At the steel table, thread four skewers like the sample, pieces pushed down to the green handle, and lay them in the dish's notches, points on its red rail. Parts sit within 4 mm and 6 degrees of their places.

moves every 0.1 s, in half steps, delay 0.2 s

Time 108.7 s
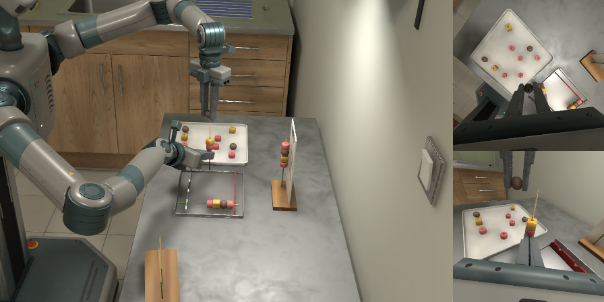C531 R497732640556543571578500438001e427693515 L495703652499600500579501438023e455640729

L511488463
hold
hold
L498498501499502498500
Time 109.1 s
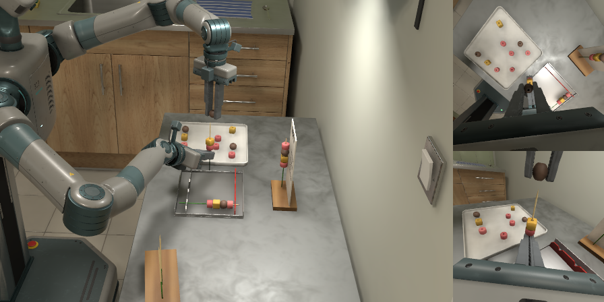C531 R497732640556543571578500438001e427693515 L498698641499600500579501438023e456637716

hold
hold
L493500495499500498500
L487502488
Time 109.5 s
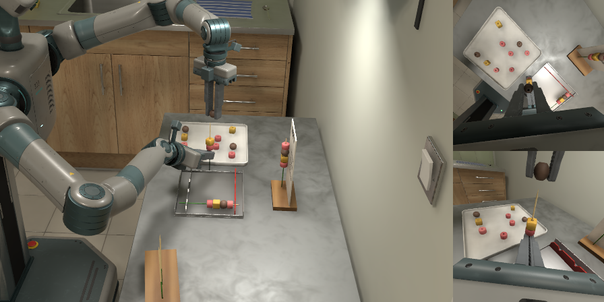C531 R497732640556543571578500438001e427693515 L498698641499600500578500438023e456637715

L484504486
L487508488
L493514495
L496524500
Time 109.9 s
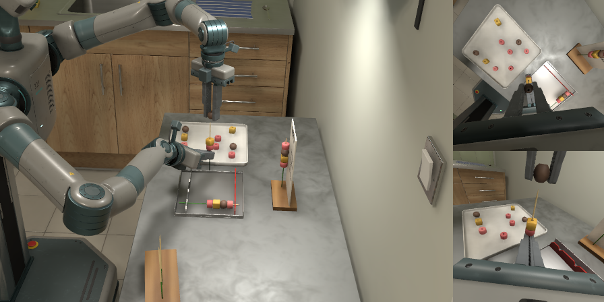C531 R497732640556543571578500438001e427693515 L496699639500600500578500438023e456637715

L496530502
L496530502
L498520501
hold
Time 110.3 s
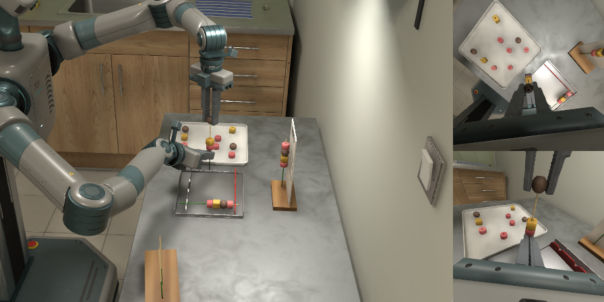C531 R497732640556543571578500438001e427693515 L496703639500600500578500438023e457639715

hold
L499504503500500500510
hold
hold
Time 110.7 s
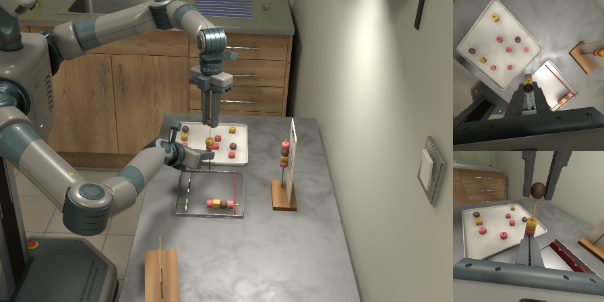C531 R497732640556543571578500438001e427693515 L496705639500600500578500438025e457640715

hold
L498492501
L498472501
L498452501
L496454502
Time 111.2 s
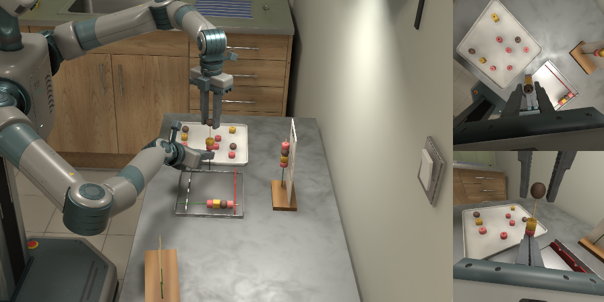C531 R497732640556543571578500438001e427693515 L496705639500600500578500438033e457640715

L497470504
hold
hold
hold
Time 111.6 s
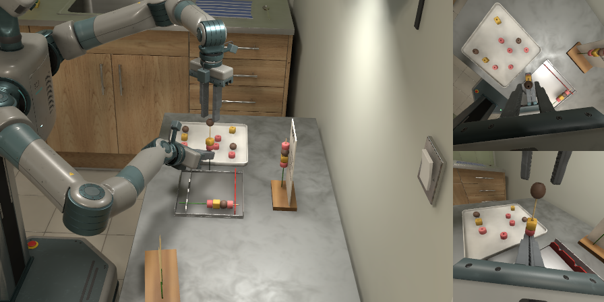C531 R497732640556543571578500438001e427693515 L496699639500600500578500438033e456637714

hold
L498498501500500500476
hold
hold
hold
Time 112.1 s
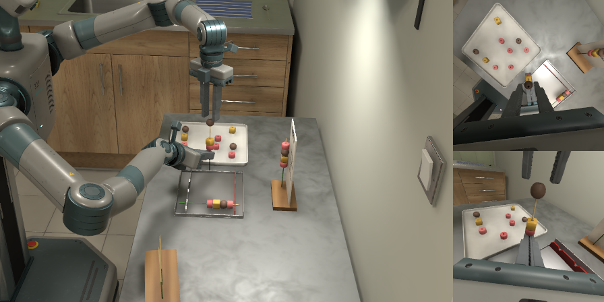C531 R497732640556543571578500438001e427693515 L496698639500600500578500438031e456637714

L499506503
L499520503
L497534504
L497538504e507518501
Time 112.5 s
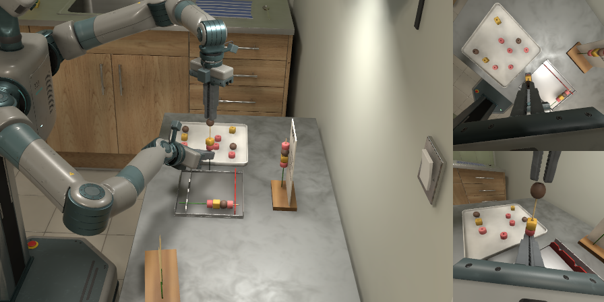C531 R497732640556543571578500438001e427693515 L496699639500600500578500438008e456637714

L497544504
L499548503
L501554502
L501556502
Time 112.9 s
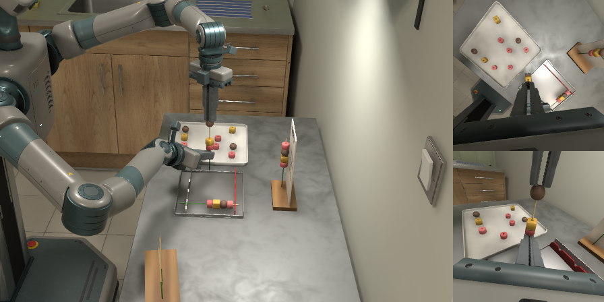C531 R497732640557543570578499438001e427694515 L495700639501600499578499438008e457638715

L501558502
L499558503
L499560503
L500560504
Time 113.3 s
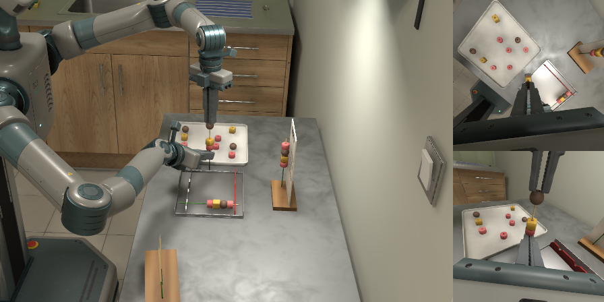C531 R497732640556543571578500438001e427694515 L496702638501600499578499438008e457639715

L500560504
L500560504
L499562503
L499562503
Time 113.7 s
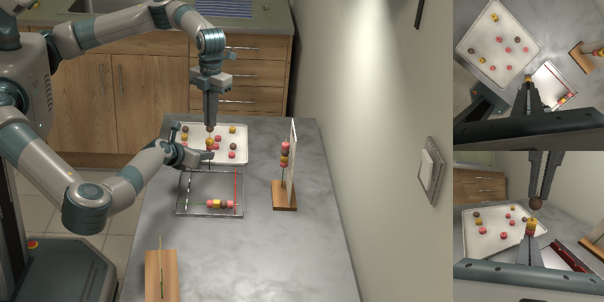C531 R497732640556543570578500438001e427693515 L496705639501600499578499438008e457641715

L499562503
L499562503
L497562504
L497562504
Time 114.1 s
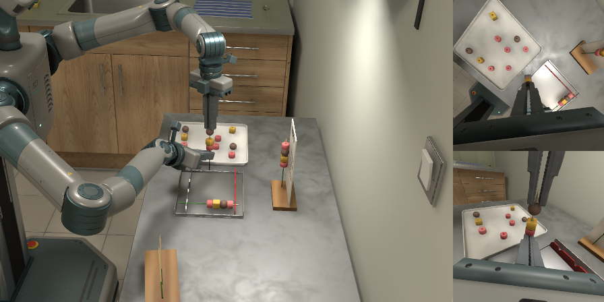C531 R497732640556543571578500438001e427693515 L496708638501600499578499438008e458642715

L497562504
L499562503
L499560503
hold
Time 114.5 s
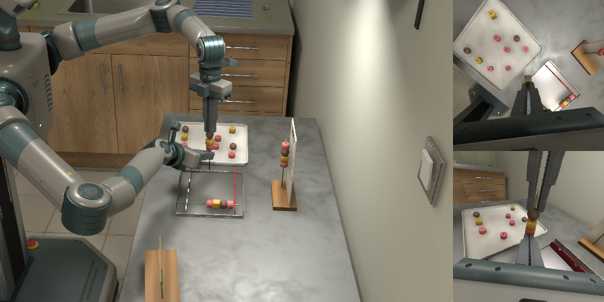C531 R497732640556543571578500438001e427694515 L496710638501600499578499438008e458644715

L497532504
L497498504e498494496
L497482504e496484493
L499480503
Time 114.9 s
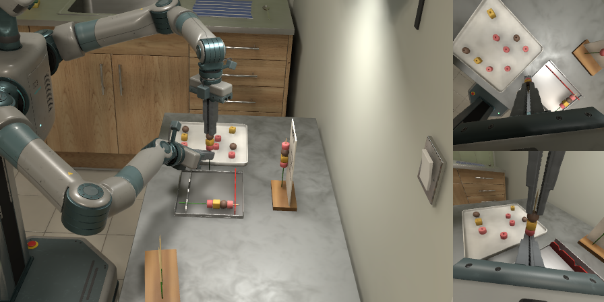C531 R497732640556543571578500438001e427693515 L496712639501600499578499438008e459645715

L496480502
hold
hold
hold
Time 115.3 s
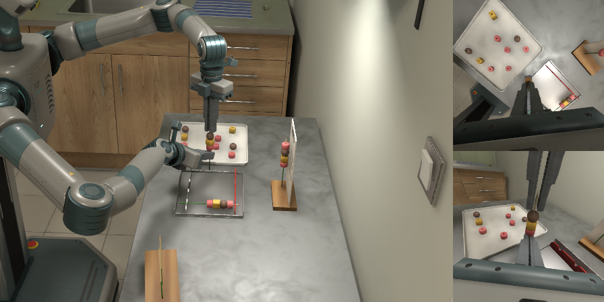C531 R497732640556543571578500438001e427693515 L496709639500600500578500438008e458642715

L514498520500500500524
L527500540
L523516560
L507538568
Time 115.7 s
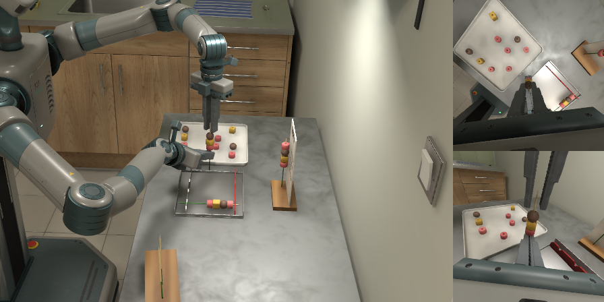C531 R497732640556543571578500438001e427693515 L497709640500600500578500438030e458642715

L480564566
L459582561
L445592555e498542568
L442592549e496538563
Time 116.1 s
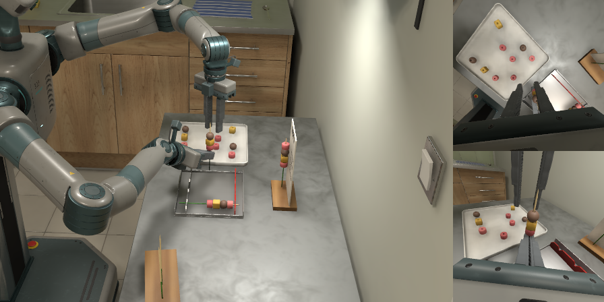C531 R497732640556544571578500438001e427693515 L498716650500600500578500438032e458645724

L449580541
L460560531
L474534520
L487516509
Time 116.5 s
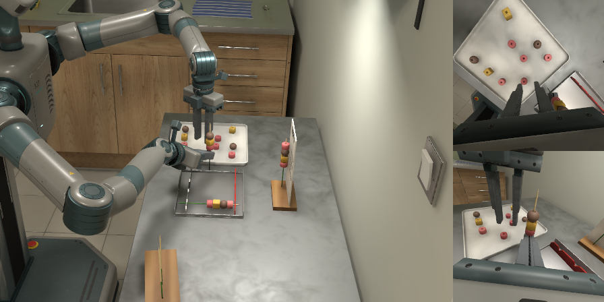C531 R497732640556544570578500438001e427693515 L490729657500600500578500438032e457651735

hold
hold
hold
hold
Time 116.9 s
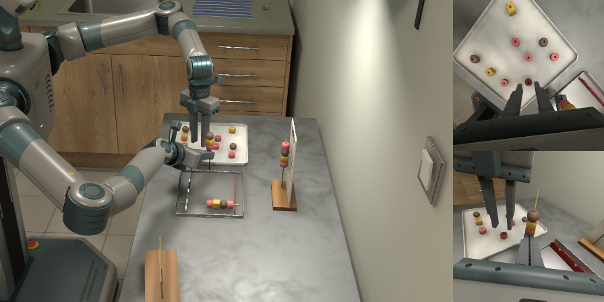C531 R497732640556543571578500438001e427693515 L487734659500600500578500438032e457653738

hold
hold
hold
hold
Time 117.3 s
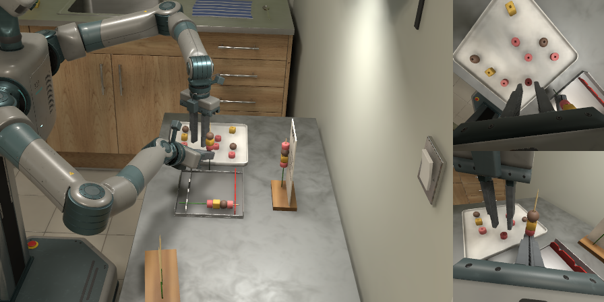C531 R497732640556543571578500438001e427693515 L487734659500600500578500438032e457653738

L499504503
L499522503
L499546503
L498560501
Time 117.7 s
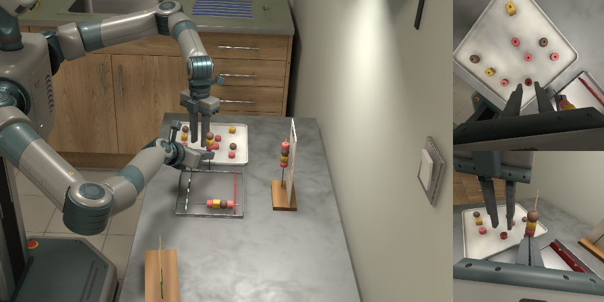C531 R497732640556543571578500438001e427693515 L487734659500600500578500438032e457653738

L498562501
L498542501
hold
hold
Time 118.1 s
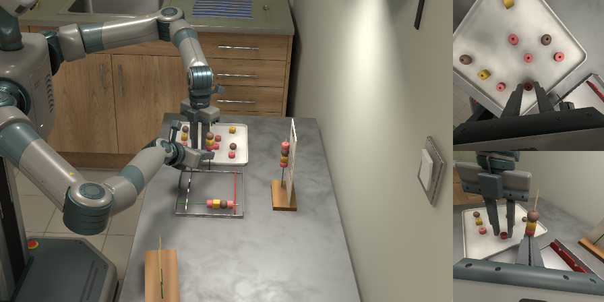C531 R497732640556544571578500438001e427693515 L487743659500600500578500438032e458659738

hold
hold
L498500501500500500488
hold
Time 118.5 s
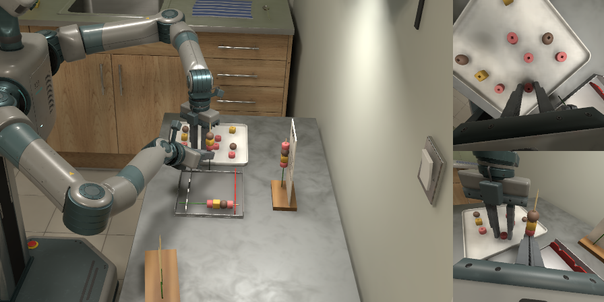C531 R497732640556543571578500438001e427693515 L487745660500600500578500438032e458660738

hold
hold
L498484501
L500458500
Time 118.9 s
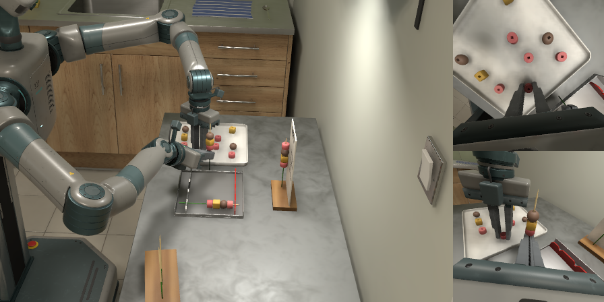C531 R497732640556543571578500438001e427693515 L487745659500600500578500438022e458660738

L501426497e494456496
L505398493e493442490
L510380484e492434479
L514372475e494436470
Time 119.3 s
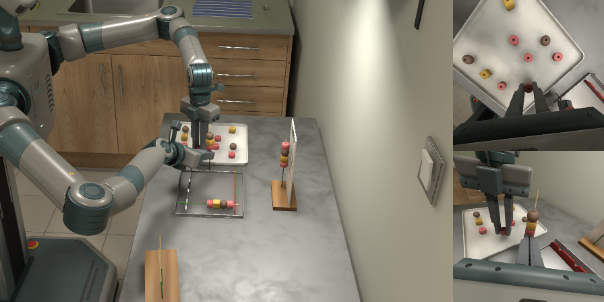C531 R497732640556543571578500438001e427693515 L487738659500600500578500438022e457657738

L518372469e494438458
L518372464e494440452
L522380460e495444442
L528392450
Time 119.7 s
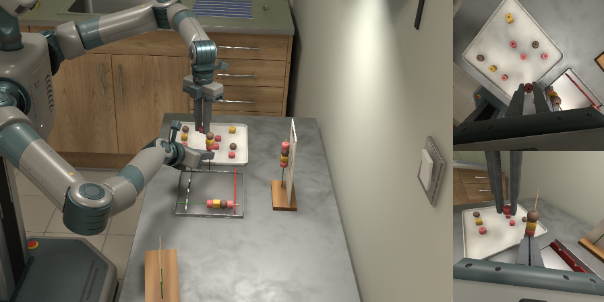C531 R497732640556543571578500438001e427693515 L490717655500600500578500438022e456646734

L534418443
L535448440
L528474450
hold
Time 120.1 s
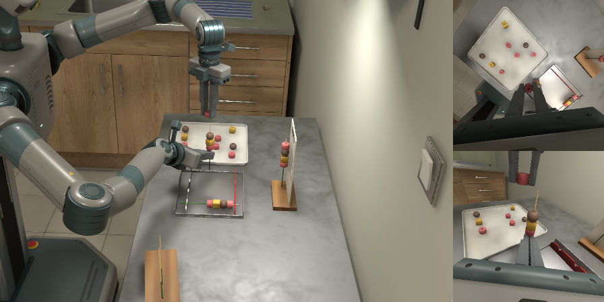C531 R497732640556543571578500438001e427693515 L495700647500600500578500438022e455638724

hold
hold
hold
L492500493
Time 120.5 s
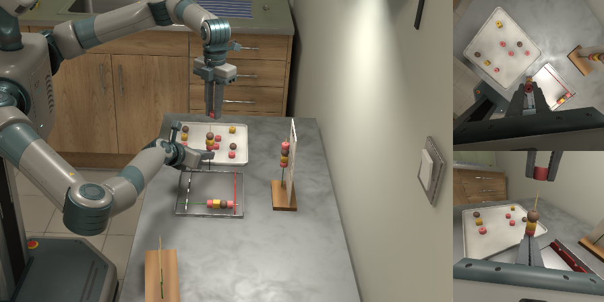C531 R497732640556543571578500438001e427693515 L498698641499600500578501438022e456637716

L486502485
L485504483
L489508488
L493514495
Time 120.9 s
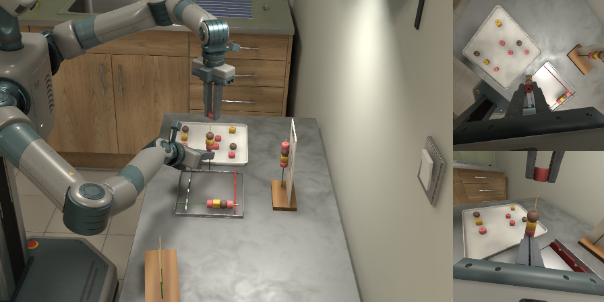C531 R497732640556543571578500438001e427693515 L497699640500600500578500438022e456637715

L495524498
L496530502
L499530503
L499520503
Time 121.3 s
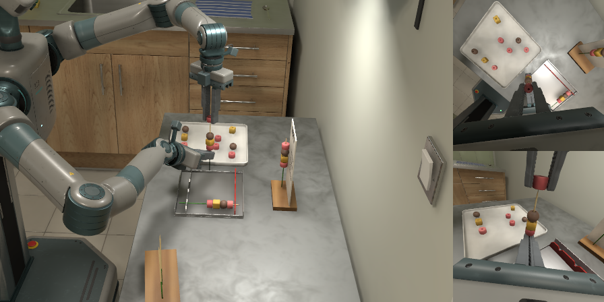C531 R497732640556543571578500438001e427693515 L496701638500600500578500438022e457638714

hold
hold
L498502501500498500510
hold
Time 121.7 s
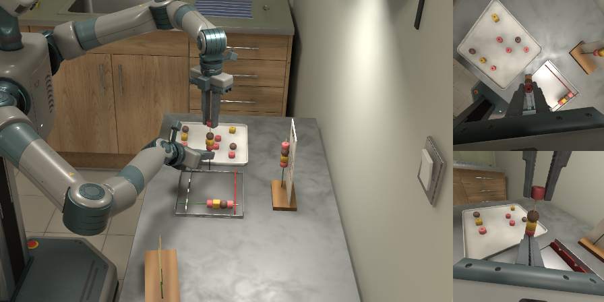C531 R497732640556543571578500438001e427693515 L496705639500600500578500438022e457640715

L498496501
L499478503
L497462504e493480495
L497462504
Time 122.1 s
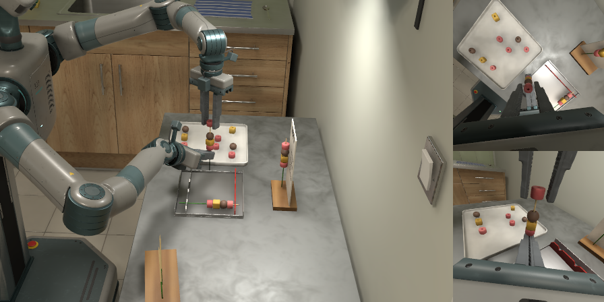C531 R497732640556543571578500438001e427693515 L496705638500600500579500438032e457640714

hold
hold
hold
hold
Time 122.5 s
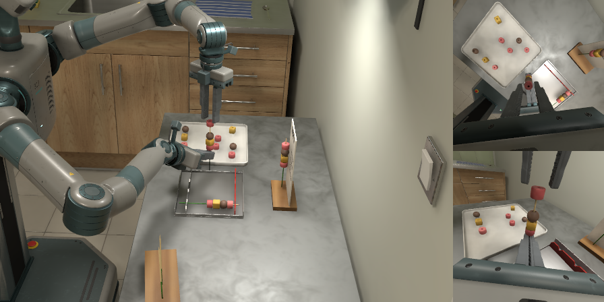C531 R497732640556543571578500438001e427693515 L496700639500600500579500438032e456637714

L498498501500500500477
hold
hold
hold
L499506503
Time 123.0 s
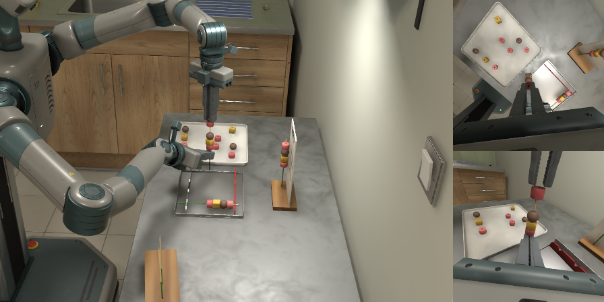C531 R497732640556543571578500438001e427693515 L496700639500600500579500438011e456637714

L499522503
L499534503
L499538503
L499544503
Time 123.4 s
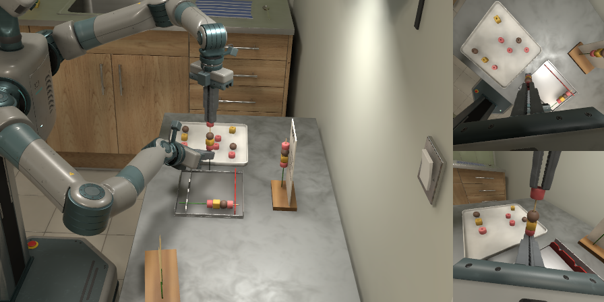C531 R497732640556543571578500438001e427693515 L496701638500600500579500438007e456638714

L499546503
L500546504
L500544504
L500542504
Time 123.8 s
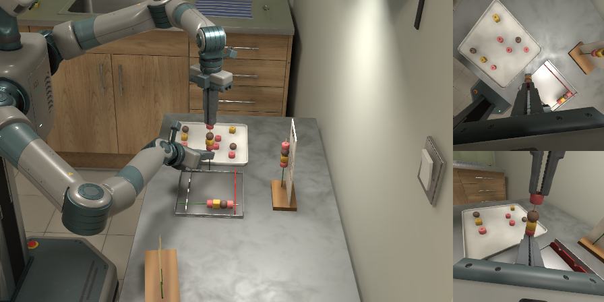C531 R497732640556543570578500438001e427693515 L496703638501600500579500438007e457639714

L499538503
L499540503
L499544503
L499546503
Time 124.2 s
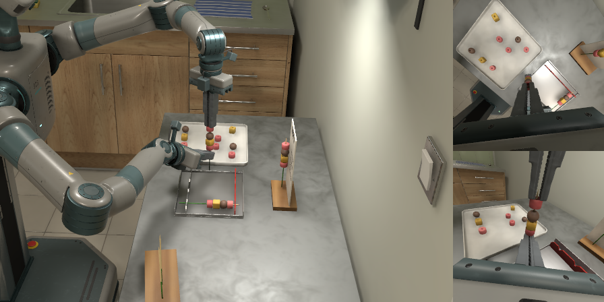C531 R497732640556543570578500438001e427693515 L496705638501600500579499438007e457640714

L499550503
L499552503
L500554504
L500556504
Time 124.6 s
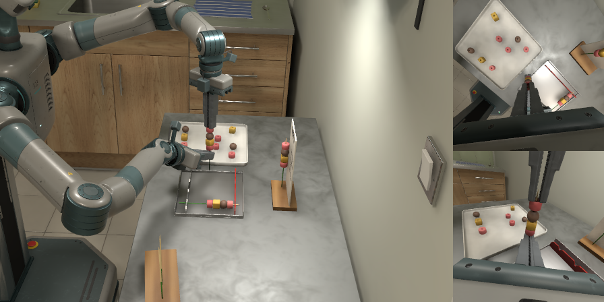C531 R497732640556543571578500438001e427693515 L496706638501600500579499438007e458641715

L500558504
L500556504
hold
L499532503
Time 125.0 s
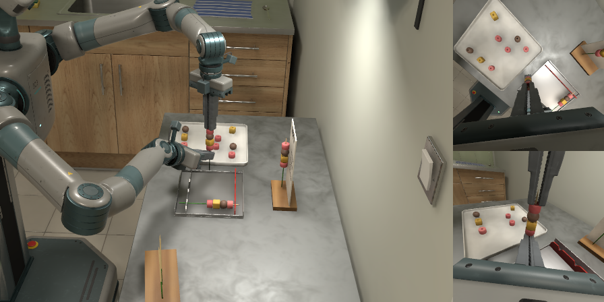C531 R497732640556543570578500438001e427693515 L496707638501600500579499438007e458642715

L499500503e497494499
L499484503e495486498
L497480504
hold
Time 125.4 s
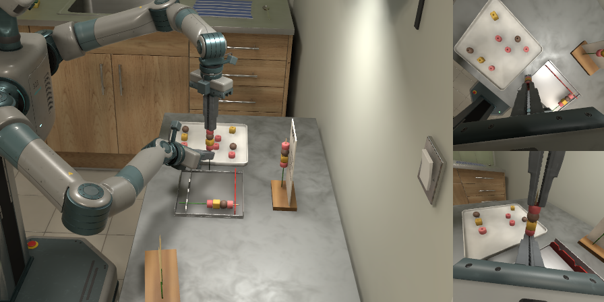C531 R497732640556543571578500438001e427693515 L496708638500600500579500438007e458642714

hold
hold
hold
L516498523499500498525
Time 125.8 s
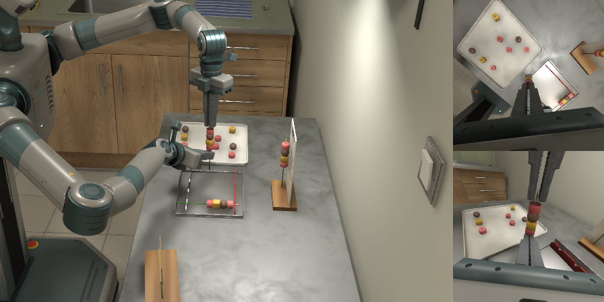C531 R497732640556543571578500438001e427693515 L496705639500600500579500438007e457640714

L533500548
L540514579
R498500501 L533536597
R498486501496502506500 L520558611e498534589
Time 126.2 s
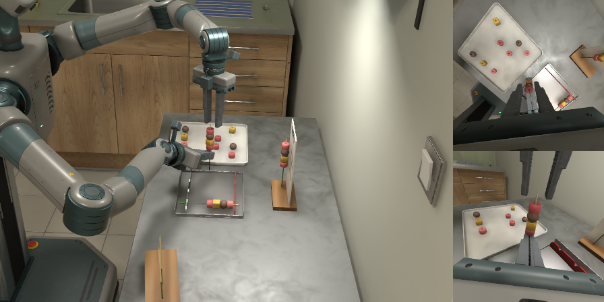C531 R497732640556543571578500438001e427693515 L498705641500600500579500438032e457640716

R497468499495506512500 L509572616e496540594
R496450497487514527500 L500578616e490542599
R494444492480520541500 L498582615e488548596
R495450480475526553500 L498582615e484552593
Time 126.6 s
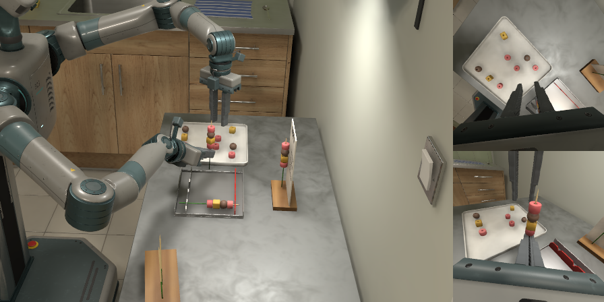C531 R497730640555547569577502436001e428690515 L503715660500600500579500438032e456645730

R491464464473528558500 L499580613e482550585
R488484445472528559500 L499568595e483544569
R485498434472528559500 L499550570e488532547
R484510420472528559500 L498530541e493522526
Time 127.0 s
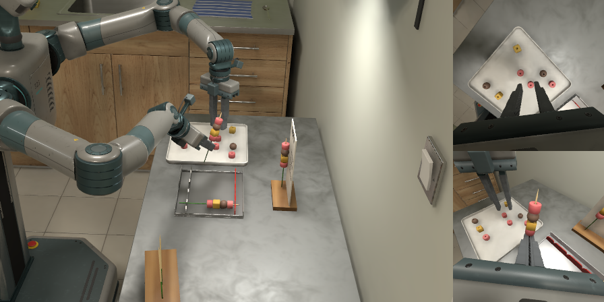C531 R497723636548570554565514425001e434670520 L503728679501600500579499438032e454652747

R484512416473528561500 Le499510507
R483516412473528561500
R483514412473528561500
R481514413472528559500
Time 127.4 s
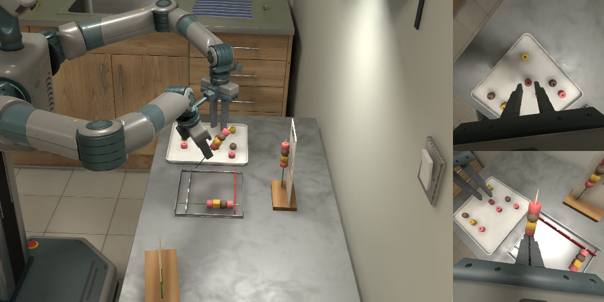C531 R495724623527590535546520413001e436657525 L503734686500600500579500438032e451656754

R482514415472528559500
R481518422472528559500
R482524429472528559500
R481536445472528559500
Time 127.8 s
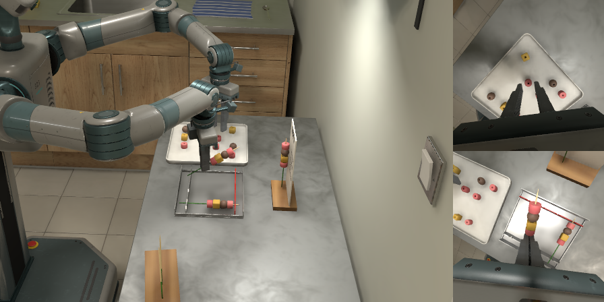C531 R492727609499598518525517405001e439653530 L503734686500600500579500438032e451656754

R483546462472526556500
R485548479475524548500
R488542490480518537500
R489526496487512522500
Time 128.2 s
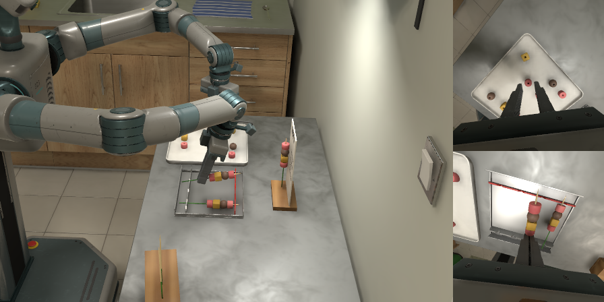C531 R490731601471596506507509401001e446656540 L503734686501600500579500438032e451656754

R493512499 L496498500
hold
R497500499500500500500
hold
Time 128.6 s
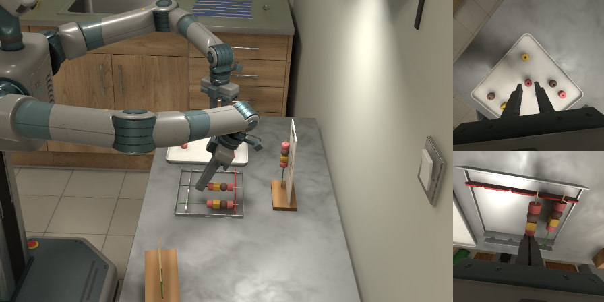C531 R489737600456590501498500400001e451661548 L503734686500600500579500438032e451656754

hold
hold
hold
R499500498
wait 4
